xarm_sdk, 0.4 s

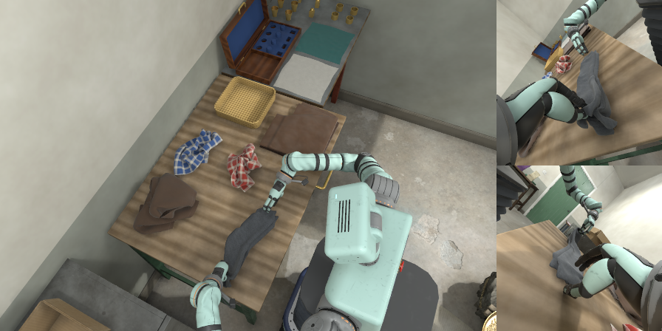R 420 -151 826, 9 49 -87, 16 85 50, 39, tips 12 13 105, 17 65 106, 4 65 106. L 450 169 882, 2 -9 -100, -25 96 -9, 0, tips 10 -31 105, 18 -41 105, 2 -41 105. Base. Camera 185 371 2148, 26 -43 -86, -89 -45 -5
right.set_servo_cartesian([419.6, -150.6, 826.3, 150.1, -0.2, 169.4])
right.set_gripper_position(414)
right.move_thumb(12.3, 13.4, 104.7)
right.move_index(17.5, 65.3, 105.5)
right.move_middle(3.8, 65.1, 105.7)
left.set_servo_cartesian([449.6, 169.1, 881.9, -174.9, 0.0, -165.6])
left.set_gripper_position(0)
left.move_thumb(10.0, -31.5, 105.0)
left.move_index(18.0, -41.4, 105.3)
left.move_middle(1.5, -41.1, 105.0)
base.move(0.0, 0.0, 0.0)

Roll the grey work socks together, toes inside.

right.set_servo_cartesian([422.2, -135.2, 823.8, 145.3, -0.1, 169.4])
right.set_gripper_position(419)
right.move_thumb(12.4, 13.1, 104.8)
right.move_index(17.5, 65.8, 105.7)
left.set_servo_cartesian([449.5, 169.0, 882.0, -174.9, 0.0, -165.7])
left.move_thumb(17.7, -66.7, 85.4)
left.move_index(14.8, -18.2, 91.8)
left.move_middle(4.4, -32.2, 98.9)
base.move(-0.1, -0.1, 0.0)
